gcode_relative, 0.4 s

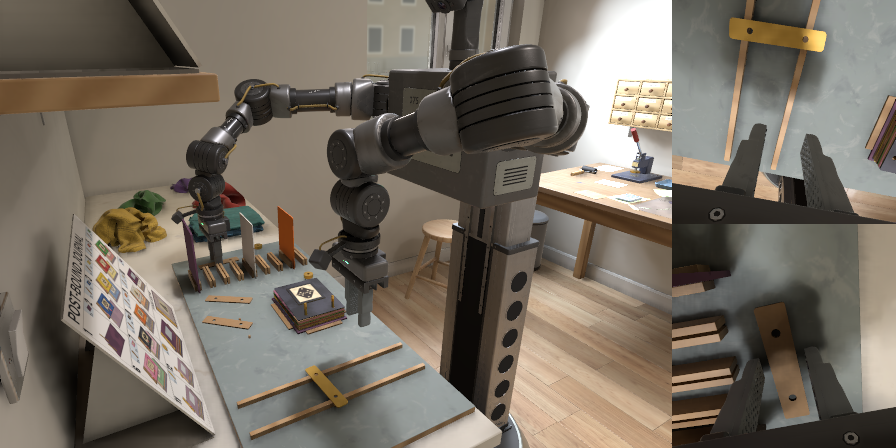R 585 -332 850, 0 0 -100, 6 -100 0, 36. L 456 225 947, 0 0 -100, 0 -100 0, 31. Base. Camera 790 785 1371, -43 -83 -36, -88 47 -1

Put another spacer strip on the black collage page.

T1 G91 G1 X0.5 Y-0.1 Z-3.6
